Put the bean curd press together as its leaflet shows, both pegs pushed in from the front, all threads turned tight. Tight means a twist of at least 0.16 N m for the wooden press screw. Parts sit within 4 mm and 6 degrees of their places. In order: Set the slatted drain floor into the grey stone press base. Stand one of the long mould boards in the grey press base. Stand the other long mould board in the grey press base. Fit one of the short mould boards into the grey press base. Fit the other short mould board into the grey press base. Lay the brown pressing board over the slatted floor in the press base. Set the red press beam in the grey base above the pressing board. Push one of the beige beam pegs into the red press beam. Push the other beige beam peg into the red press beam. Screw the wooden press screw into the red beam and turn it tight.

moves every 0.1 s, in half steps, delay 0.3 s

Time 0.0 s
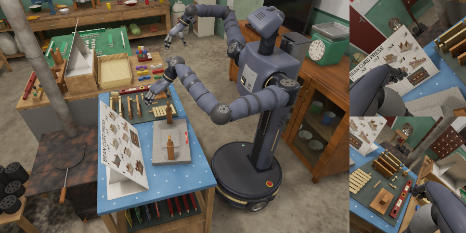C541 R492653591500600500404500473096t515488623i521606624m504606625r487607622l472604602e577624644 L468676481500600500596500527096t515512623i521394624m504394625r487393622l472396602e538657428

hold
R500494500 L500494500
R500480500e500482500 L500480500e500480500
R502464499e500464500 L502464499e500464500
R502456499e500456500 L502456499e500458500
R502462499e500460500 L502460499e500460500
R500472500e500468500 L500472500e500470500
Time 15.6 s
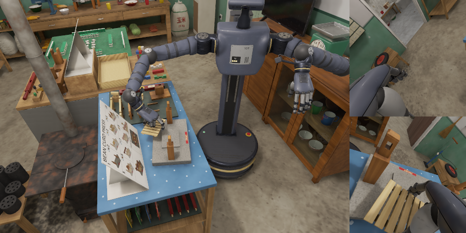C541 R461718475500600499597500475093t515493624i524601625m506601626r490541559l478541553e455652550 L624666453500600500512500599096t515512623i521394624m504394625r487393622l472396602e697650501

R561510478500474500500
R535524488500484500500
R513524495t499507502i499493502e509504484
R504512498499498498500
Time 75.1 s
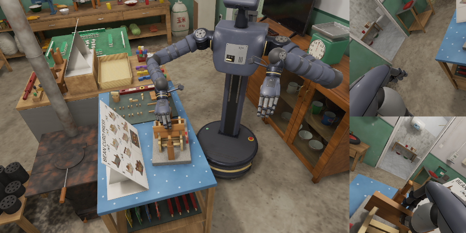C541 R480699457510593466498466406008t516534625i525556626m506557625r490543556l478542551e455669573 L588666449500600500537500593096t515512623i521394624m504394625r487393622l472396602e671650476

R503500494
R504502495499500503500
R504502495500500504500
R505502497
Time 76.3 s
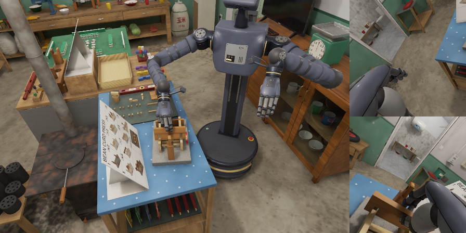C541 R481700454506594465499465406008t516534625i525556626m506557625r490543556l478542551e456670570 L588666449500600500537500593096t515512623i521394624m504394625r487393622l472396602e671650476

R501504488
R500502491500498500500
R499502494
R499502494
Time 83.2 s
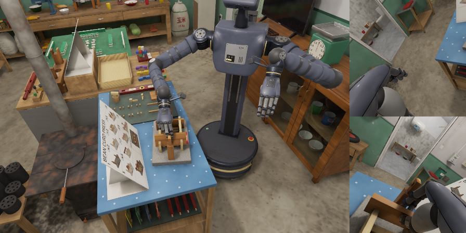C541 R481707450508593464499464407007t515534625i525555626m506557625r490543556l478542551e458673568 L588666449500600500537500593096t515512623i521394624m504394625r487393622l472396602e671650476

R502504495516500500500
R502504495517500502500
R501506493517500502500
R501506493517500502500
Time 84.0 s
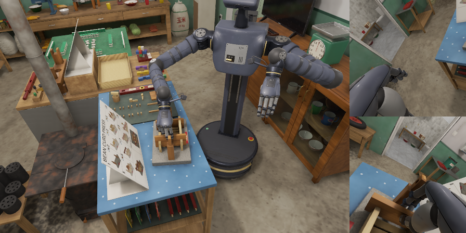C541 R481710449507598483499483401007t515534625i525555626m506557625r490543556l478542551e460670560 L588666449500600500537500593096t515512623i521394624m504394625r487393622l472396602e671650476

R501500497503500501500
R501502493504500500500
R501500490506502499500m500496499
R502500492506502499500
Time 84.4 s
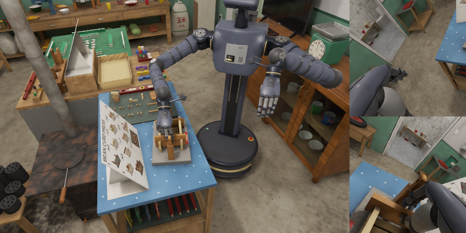C541 R481710449507598483499483401007t515534625i525555626m506557625r490543556l478542551e460670560 L588666449500600500537500593096t515512623i521394624m504394625r487393622l472396602e671650476

R501502493505500502500
R501502493504500500500
R501502497500502500500
R499504503494502501500
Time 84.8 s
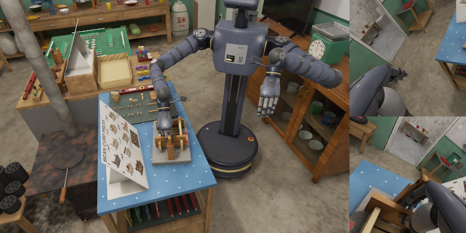C541 R481710448507599488498488401007t515534625i525555626m506557625r490543556l478542551e462670556 L588666449500600500537500593096t515512623i521394624m504394625r487393622l472396602e671650476

R498510505489500501500
R499514503488500499500
R501516502488500499500
R499514503488502499500
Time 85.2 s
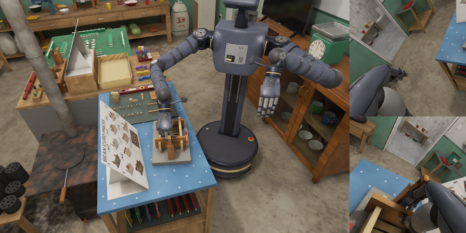C541 R481711447506599486497486401007t515534625i525555626m506557625r490543556l478542551e462670556 L588666449500600500537500593096t515512623i521394624m504394625r487393622l472396602e671650476

R501512502
R501510502497500499500e497500504
R501508502t504514496i497490496
R499506503
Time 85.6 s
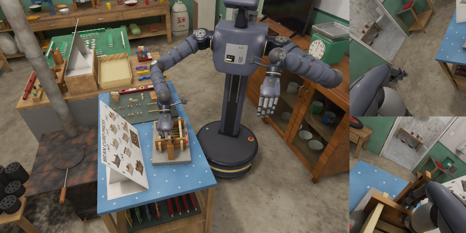C541 R481715447506597478497478403008t515534625i525555626m506558626r490543556l478542551e461674560 L588666449500600500537500593096t515512623i521394624m504394625r487393622l472396602e671650476

hold
hold
R501500502
R501496502500502500500
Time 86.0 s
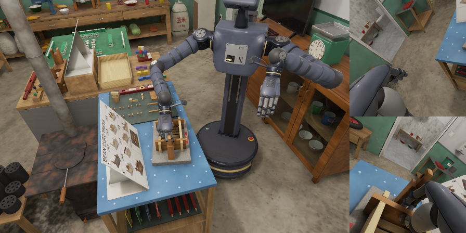C541 R481716448506597477497478403007t515534625i525556626m506558626r490543556l478542551e461673561 L588666449500600500537500593096t515512623i521394624m504394625r487393622l472396602e671650476

R501494502
R503492501
R502492499
R501494497498500501500
R502498495
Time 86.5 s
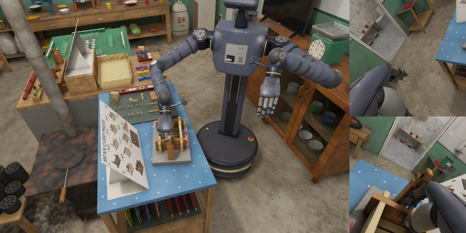C541 R481716448506597478496478403008t515534625i525556626m506558626r490543556l478542551e461673561 L588666449500600500537500593096t515512623i521394624m504394625r487393622l472396602e671650476

hold
R502502499
R501502502
R501498502
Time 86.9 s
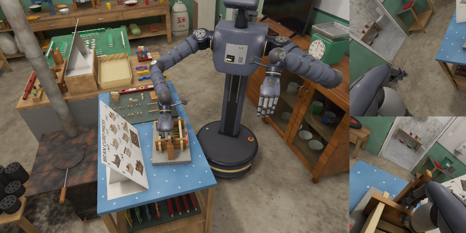C541 R482715447505597477496477403008t515534625i524555626m506558626r490543556l478542551e461673560 L588666449500600500537500593096t515512623i521394624m504394625r487393622l472396602e671650476

R501496502
R499498503
R500502504
R500506504
R500508504i497491496m500494497
hold
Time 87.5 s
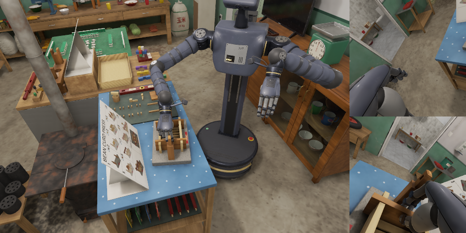C541 R482715448506597477496477403008t515534625i525556626m506558626r490543556l478542551e461673561 L588666449500600500537500593096t515512623i521394624m504394625r487393622l472396602e671650476

hold
hold
R500504500t502507498i499495498m500497498
Rt500499500i500499500m500499500
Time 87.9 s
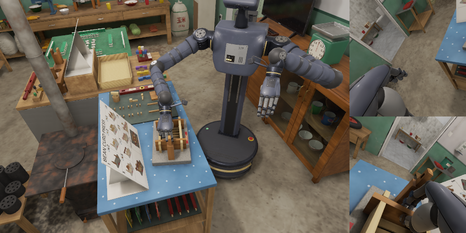C541 R482716448505597477496477403008t515535625i524556626m506558626r490543556l478542551e461674561 L588666449500600500537500593096t515512623i521394624m504394625r487393622l472396602e671650476

Rt500498500i500501500m500501500
R500502500t500497500i500503500m500503500
R500498500t500496500i500504500m500504500
R501492502t500494500i500509500m500507500r500499502l500499501
R501478502t500496500i500507500m500504500r501497503l500499504
R499464503i500504499r500498506l500499503
R499460503r500499504l501499505
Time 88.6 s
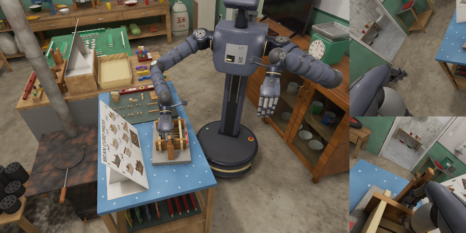C541 R482716448506597477496477403016t515531625i524560626m506562626r490543556l478541551e461674561 L588666449500600500537500593096t515512623i521394624m504394625r487393622l472396602e671650476

R499464503r500500503
R499478503r500500502l500500503
R500492500t500501500r500500502l500500502
Rr500500502
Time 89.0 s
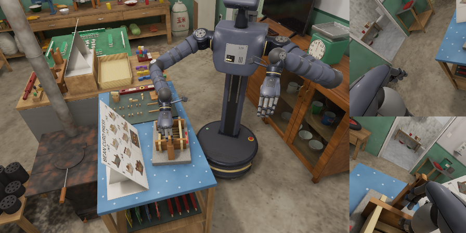C541 R482709449506597477496477403023t515528625i524566625m506566626r490541561l478540556e460671561 L588666449500600500537500593096t515512623i521394624m504394625r487393622l472396602e671650476

Rr500500502
Rr500500502l501500501
Rr500500502
R496498509t500492500i500507500m500508500
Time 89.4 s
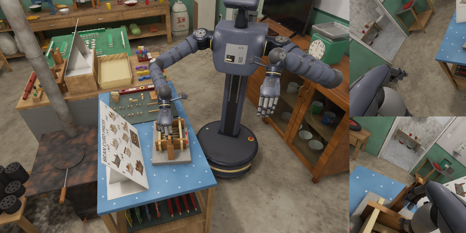C541 R482707449506597477496477403022t515528625i524566625m506566626r490540564l478540558e460671561 L588666449500600500537500593096t515512623i521394624m504394625r487393622l472396602e671650476

R490492524503500501500t500486500i500514500m500514500l500499501
R481490544503498501500
R470490571503494501500i500507500
R462492589505494502500
R458494595505494502500
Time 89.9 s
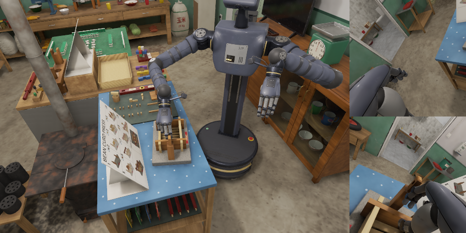C541 R481707451505597478496478403035t515522625i524572625m506572626r490540566l479539559e459670563 L588666449500600500537500593096t515512623i521394624m504394625r487393622l472396602e671650476

R462498598504492500500e476462595
R466498600504492500500
R469500603507494501500
R474504603507494501500
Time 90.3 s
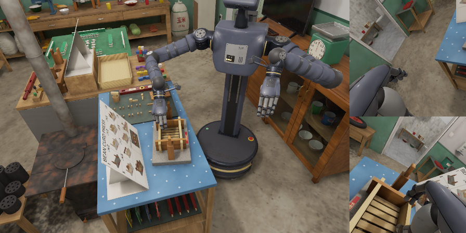C541 R473705469505598481500481402049t515515625i524579625m506579626r490540566l478539560e452666580 L588666449500600500537500593096t515512623i521394624m504394625r487393622l472396602e671650476

R478506603505494502500
R482508605505494502500
R487512607505494502500
R493514604505494502500
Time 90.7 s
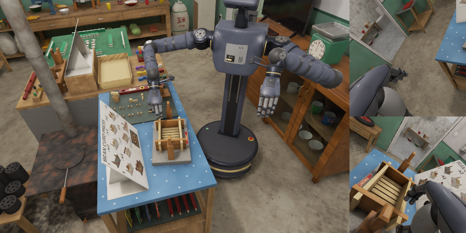C541 R466705492505599485505484401050t515515625i524579625m506579626r490540566l478539560e450656602 L588666449500600500537500593096t515512623i521394624m504394625r487393622l472396602e671650476

R495514605507494501500
R495512605507494501500
R494508606504492500500e543442570
R494506606504492500500e548452572
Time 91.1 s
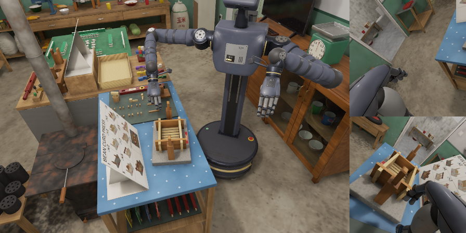C541 R463708518503599489510488401050t515515625i524579625m506579626r490540566l478539560e456640626 L588666449500600500537500593096t515512623i521394624m504394625r487393622l472396602e671650476

R493502604505492502500
R493500604505492502500
R494498606505490502500
R492494607505490502500
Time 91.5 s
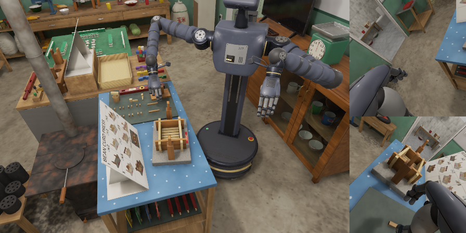C541 R462709541503600492515492402050t515515625i524579625m506579626r490540566l478539560e466628641 L588666449500600500537500593096t515512623i521394624m504394625r487393622l472396602e671650476

R492498602505490502500
R492504595505490502500
R493512572505492502500
R495522541
